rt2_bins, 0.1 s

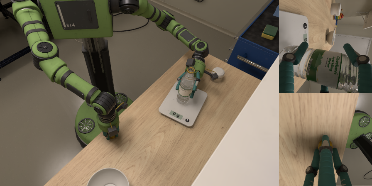R 520 110 15, 0 0 -100, -18 -98 0, 31. L 389 452 110, 87 -43 -26, 42 35 84, 79. Camera 937 197 839, -61 5 -79, 7 100 0

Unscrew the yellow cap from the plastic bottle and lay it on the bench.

0 128 128 128 128 128 128 128 128 129 128 129 128 128 72
